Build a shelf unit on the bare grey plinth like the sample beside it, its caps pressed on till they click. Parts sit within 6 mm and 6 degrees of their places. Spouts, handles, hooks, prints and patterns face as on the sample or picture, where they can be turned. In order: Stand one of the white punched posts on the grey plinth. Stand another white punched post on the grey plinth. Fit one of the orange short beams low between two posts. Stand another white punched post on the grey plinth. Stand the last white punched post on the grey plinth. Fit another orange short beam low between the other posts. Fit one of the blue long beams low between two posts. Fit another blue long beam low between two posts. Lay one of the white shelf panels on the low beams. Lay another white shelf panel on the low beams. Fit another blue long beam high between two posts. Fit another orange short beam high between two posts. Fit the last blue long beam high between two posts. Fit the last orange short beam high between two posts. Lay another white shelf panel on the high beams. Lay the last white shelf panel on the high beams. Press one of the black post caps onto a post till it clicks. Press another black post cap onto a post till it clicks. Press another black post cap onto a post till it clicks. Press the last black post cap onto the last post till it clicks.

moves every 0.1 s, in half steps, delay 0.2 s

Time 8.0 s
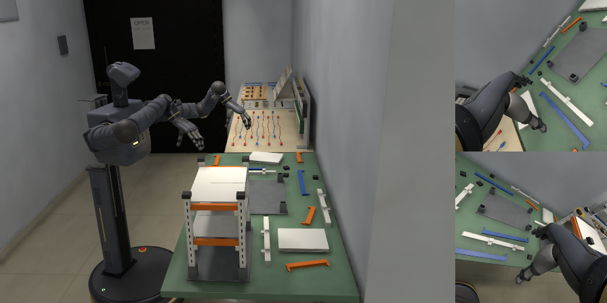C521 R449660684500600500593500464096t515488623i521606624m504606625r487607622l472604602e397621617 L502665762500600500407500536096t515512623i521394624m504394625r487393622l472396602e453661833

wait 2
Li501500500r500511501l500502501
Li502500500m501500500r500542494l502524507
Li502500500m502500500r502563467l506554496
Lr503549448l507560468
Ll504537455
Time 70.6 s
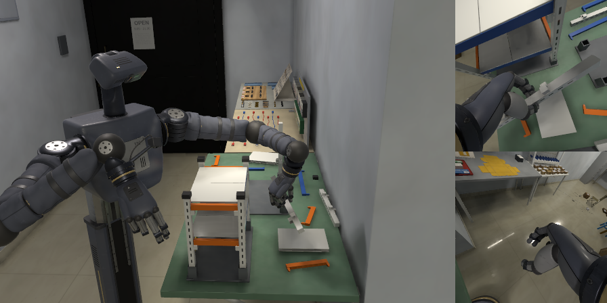C521 R452632461520596520547508412040t515520625i524574625m506575625r490540567l478539559e361623455 L544679581540587528589456510015t515469624i523438625m507439625r490458556l478458551e521631638

L527484481506502477500
L526492474503502483500t500485496i500508498
L520500473502500489500
L512504476
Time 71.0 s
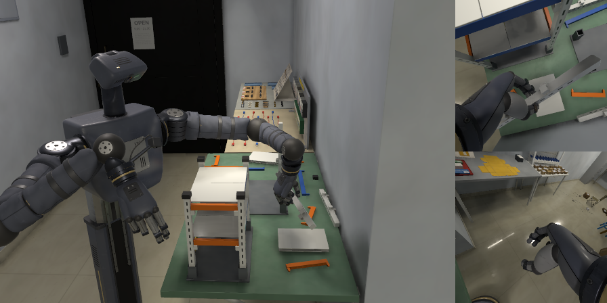C521 R452632461520596520547508412040t515520625i524574625m506575625r490540567l478539559e361623455 L551675576556576532579439507015t515468624i524438625m507438625r490458556l478458551e522629633

L507504483
hold
hold
Lt502485495i498507498m499508497
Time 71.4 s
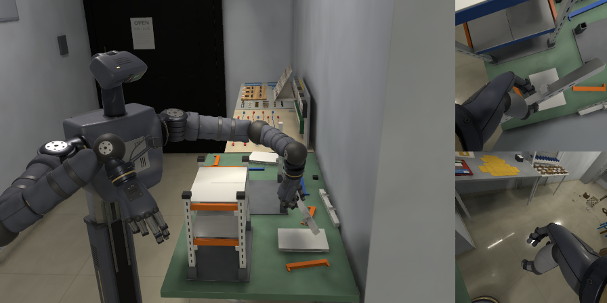C521 R452632461520596520547508412040t515520625i524574625m506575625r490540567l478539559e361623455 L553676573557576533578438507015t514468624i524439626m507438625r490458556l478458551e523630629

L498500500
hold
hold
L498498498
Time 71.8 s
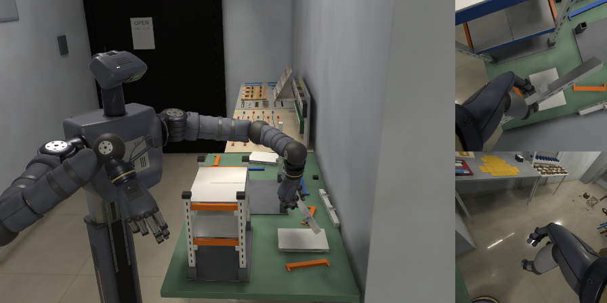C521 R452632461520596520547508412040t515520625i524574625m506575625r490540567l478539559e361623455 L553676573557576533578438507015t515468624i524438626m506438625r490458556l478458551e523630629

hold
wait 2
L499498506500502498500
L496494515497502496500
L493488532491502495500
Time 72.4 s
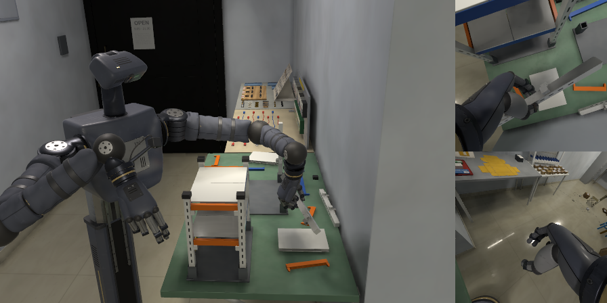C521 R452632461520596520547508412040t515520625i524574625m506575625r490540567l478539559e361623455 L553676573557576532578438507015t515468624i524438626m506438625r490458556l478458551e523630630

L491484544487504496500
L493484548485504496500
L494484541484502499500t503486496i499508497
L496490525488502500500
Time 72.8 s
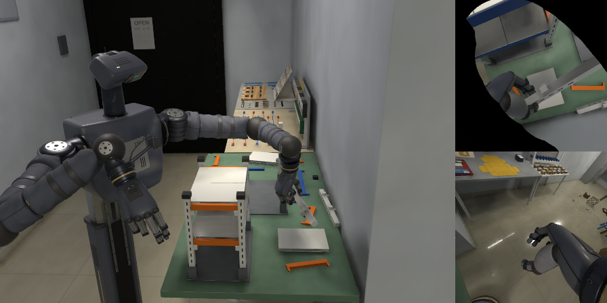C521 R452632461520596520547508412040t515520625i524574625m506575625r490540567l478539559e361623455 L551673582561576523576436511015t515468624i524438626m506438625r490458556l478458551e521628642

L498494511492502499500
hold
hold
hold
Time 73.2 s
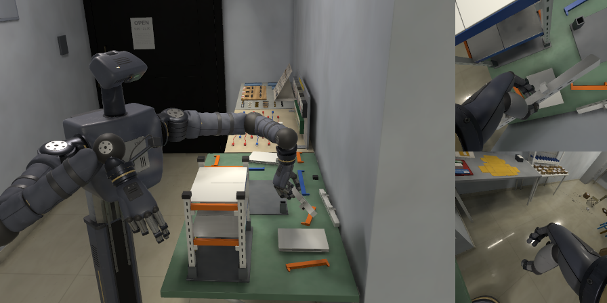C521 R452632461520596520547508412040t515520625i524574625m506575625r490540567l478539559e361623455 L551672584561577518576437514015t516468624i524438625m506438625r490458556l478458551e519627649

hold
B501500497
B504500488
B509500476
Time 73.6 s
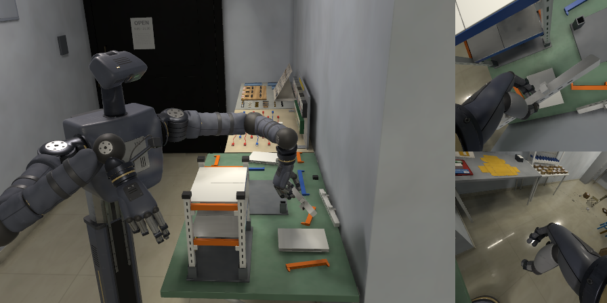C521 R451632461520596520547508412040t515520625i524574625m506575625r490540567l478539559e361623455 L551672584561577518576437513015t516468624i524438625m506438625r490458556l478458551e519627648

L499500494t501486495 B513500463
R499502492 B517499453
R497502494 L499500494 B521499443
L499498496 B524499436
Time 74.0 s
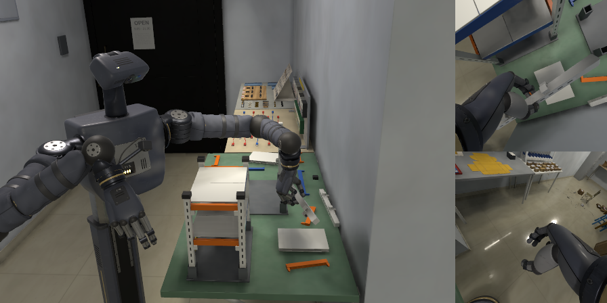C521 R442632452522596517538508408040t515520625i524574625m506575625r490540567l478539559e351623455 L553672564562577512577437506015t516468624i524438625m506438625r490458556l478458551e528627631

B526498430
R498500498 B527498424
B528498423
L496498499 B528498424
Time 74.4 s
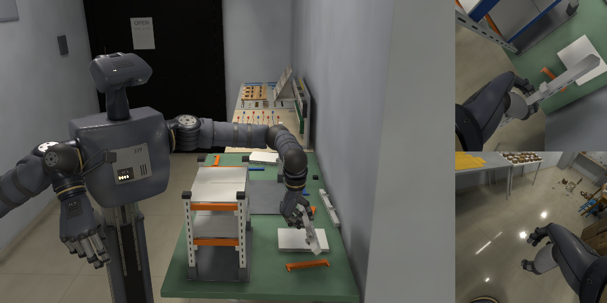C521 R419632436525596512518508402040t515520625i524574625m506575625r490540567l478539559e330623458 L551672522563577499577437489015t516468624i524438625m506438625r490458556l478458551e540627593

B527498426
B525498430
B523498437
B521499445
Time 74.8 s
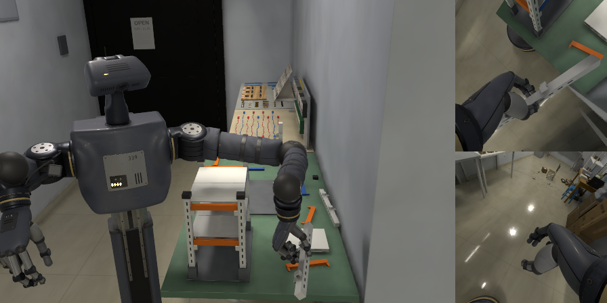C521 R387632423528596506493508401040t515520625i524574625m506575625r490540567l478539559e310623466 L537672474561577483572437471015t516468624i524438625m506438625r490458556l478458551e545627550

L501498504 B518499454
R503498504 B513499464
B509499475
R503498506 L501496506t500486496 B504499489
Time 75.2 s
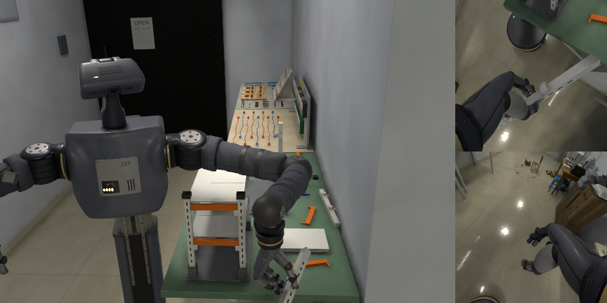C521 R372632420528596503481508402040t515520625i524574625m506575625r490540567l478539559e298623474 L526672452559577476568437462015t516468624i524438625m506438625r490458556l478458551e542627523

R503498504 L503496508 B501499500
B499499509
B500499516
L500500500 B500499523
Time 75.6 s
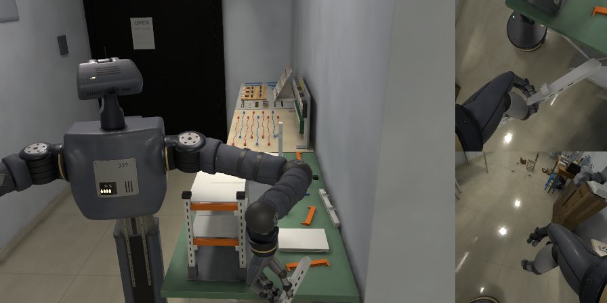C521 R371632420528596502480508402040t515520625i524574625m506575625r490540567l478539559e297623474 L526672451559577475567437462015t515469624i524438625m506438625r490458556l478458551e542627521

R502500498 L500500500 B500499530
R502500500 B500499538
B500499545
B500499551
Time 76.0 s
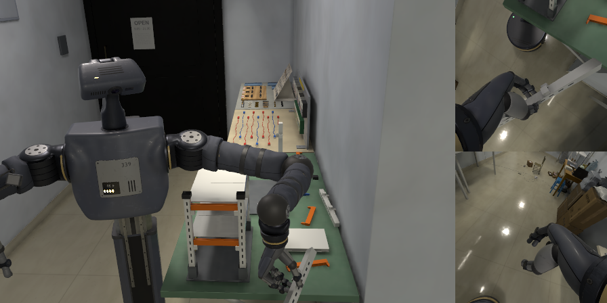C521 R383632417528596505489508401040t515520625i524574625m506575625r490540567l478539559e306623464 L535672461560577480570437468015t515469624i524438625m506438625r490458556l478458551e545627533

R502500502 B500499556
L500500502 B500499561
B500499566
L500498502 B501499571
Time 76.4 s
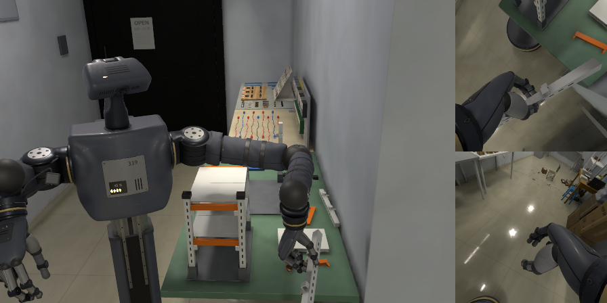C521 R411632415527596510508508401040t515520625i524574625m506575625r490540567l478539559e323623449 L551672488563577492575437482015t515469624i524438625m506438625r490458556l478458551e547627557

R500498502 B501499575
L500498502 B501499578
L500498502500498500500 B500499580
B500499582
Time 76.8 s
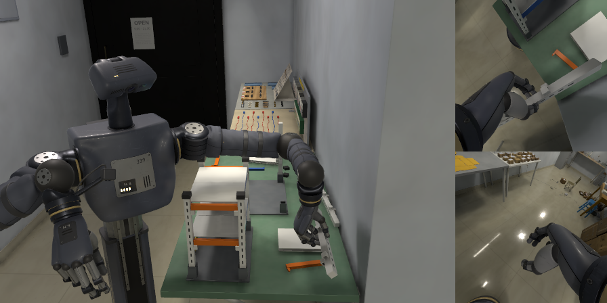C521 R439632419524596515527508404040t515520625i524574625m506575625r490540567l478539559e349623433 L562672518563577505577437497015t515468624i524438625m506438625r490458556l478458551e544627588

B501499584
B501499584
R500500500 B501499584
B501499583
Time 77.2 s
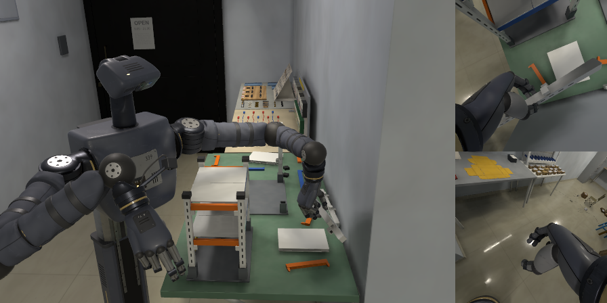C521 R473632432520596520550508414040t515520625i524574625m506575625r490540567l478539559e383623422 L567672558560577521576437517015t515468624i524438625m506438625r490458556l478458551e533627621

B501499582
B501499580
B501499576
B501499573
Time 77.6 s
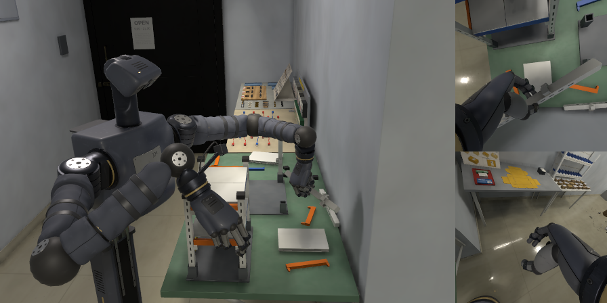C521 R505632455513596525572508431040t515520625i524574625m506575625r490540567l478539559e417623421 L561672603552577537568437537015t515468624i524438625m506438625r490458556l478458551e513627651

B501499569
B501499564
B501499559
R498500498 L500500498 B501499553
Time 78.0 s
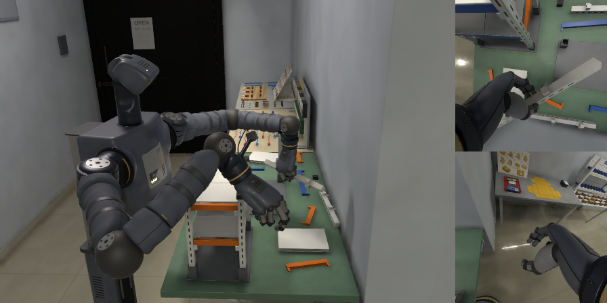C521 R522632474508596527583508445040t515520625i524574625m506575625r490540567l478539559e446623426 L551672630544577545560437549015t515468624i524438625m506438625r490458556l478458551e491627671

L499498496 B501499547
L499498496 B501499541
B501499534
B501499527
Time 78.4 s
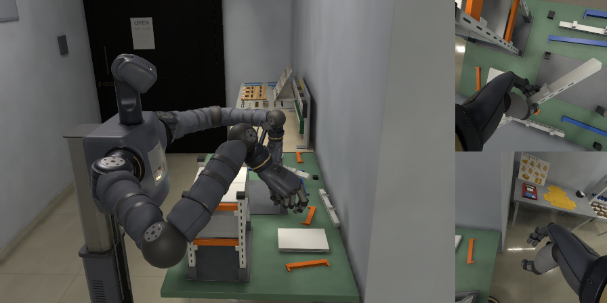C521 R533632492504596528590508458040t515520625i524574625m506575625r490540567l478539559e464623433 L539672650537577551553437557015t515468624i524438625m506438625r490458556l478458551e474627682

R497500496 B501499519
L500498498 B500499512
L501498496500502500500
hold
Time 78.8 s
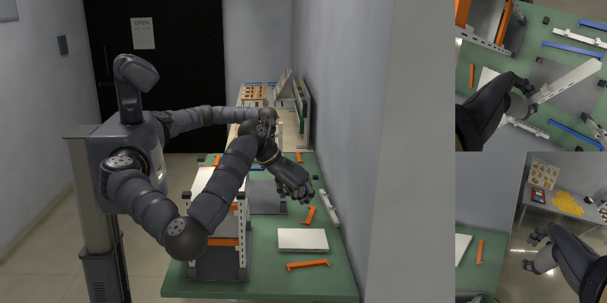C521 R537632500503596528593508464040t515520625i524574625m506575625r490540567l478539559e472623437 L533672658534577554549437560015t515468624i524438625m506438625r490458556l478458551e467627686

hold
hold
hold
hold
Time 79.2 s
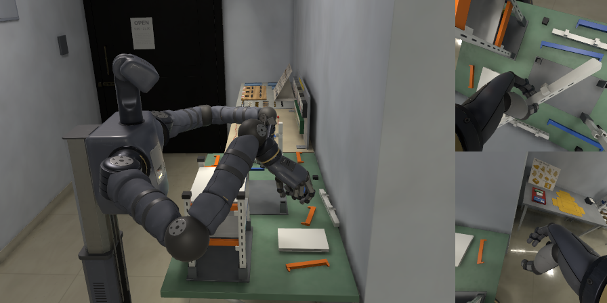C521 R537632500503596528593508464040t515520625i524574625m506575625r490540567l478539559e472623437 L533672657534577553549437560015t515468624i524438625m506438625r490458556l478458551e467627686

hold
L500498502502498498500 B500500500
L503500504505496495500
L503502504511492492500
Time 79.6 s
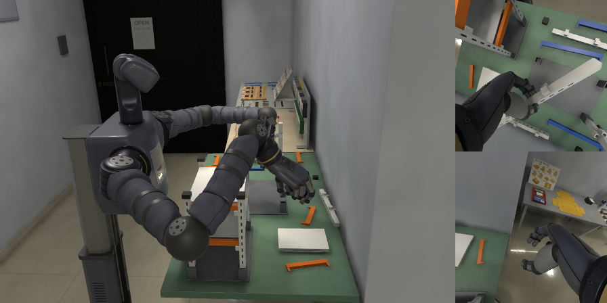C521 R537632500503596528593508464040t515520625i524574625m506575625r490540567l478539559e472623437 L533672658534577554549436560015t515468624i524438625m506438625r490458556l478458551e467627686

L500502502514486488500
L501504504518482483500
L503504508521480480500
L504506510521478478500
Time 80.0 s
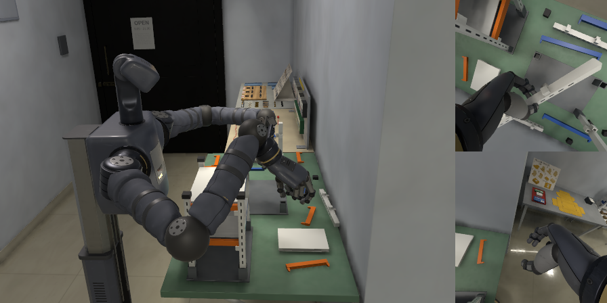C521 R537632500503596528593508464040t515520625i524574625m506575625r490540567l478539559e472623437 L534672659535568564537427557015t515468624i524438625m506438625r490458556l478458551e467627686

L506508511521478476500
L506508513520478474500
L506508515520480474500
L505508517518480475500
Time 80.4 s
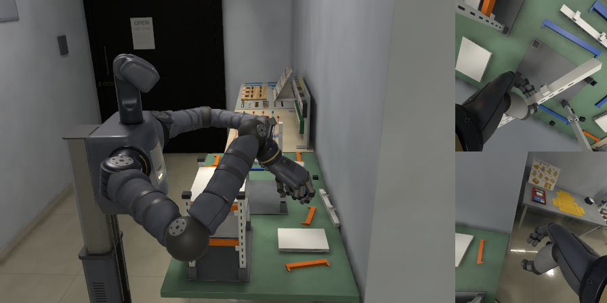C521 R537632500503596528593508464040t515520625i524574625m506575625r490540567l478539559e472623437 L535673662533551579514414549015t515468624i524438625m506438625r490458556l478458551e467629685

L507508519518480473500
L507510521516480473500
L507510521516482471500
L506508523516482471500
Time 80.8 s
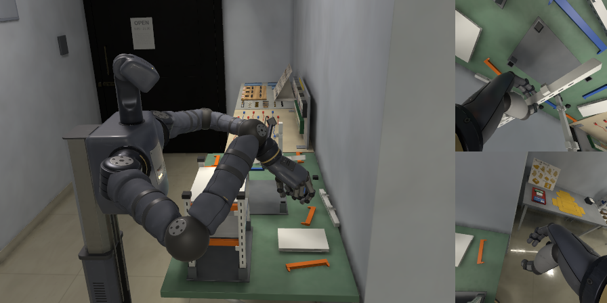C521 R537632500503596528593508464040t515520625i524574625m506575625r490540567l478539559e472623437 L537675667529533590490408537015t515468624i524438625m506438625r490458556l478458551e467631685

L502508524516482471500
L500506526513484470500
L497504529511486470500
L494502527510486472500
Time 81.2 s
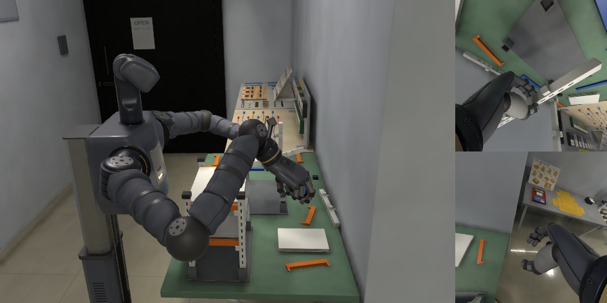C521 R537632500503596528593508464040t515520625i524574625m506575625r490540567l478539559e472623437 L537676673522517596465410524015t515468624i524438625m506438625r490458556l478458551e465633685

L494500523508488476500
L495498517507492483500
L496500511504494487500
L497500507
